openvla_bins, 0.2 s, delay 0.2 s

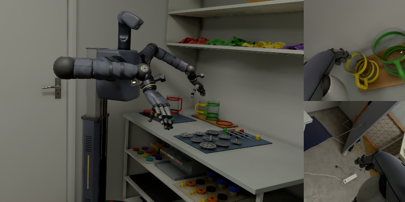R 33 89 1290, -6 98 19, 68 18 -71, 96, tips 15 -12 123, 21 106 124, 4 106 125, -13 107 122, -28 104 102. L 346 -35 2380, -5 98 19, -71 10 -69, 96, tips 15 23 117, 21 -117 117, 4 -117 119, -12 -118 115, -28 -114 95. Base. Camera 565, 5 -98 -19

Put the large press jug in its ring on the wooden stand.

128 128 128 128 128 128 255 128 128 128 128 128 128 128 128 128 128 128 128 128 128 128 108 124 134 132 80 119 255 128 128 128 128 128 128 128 128 128 128 128 128 128 128 128 128 128 128
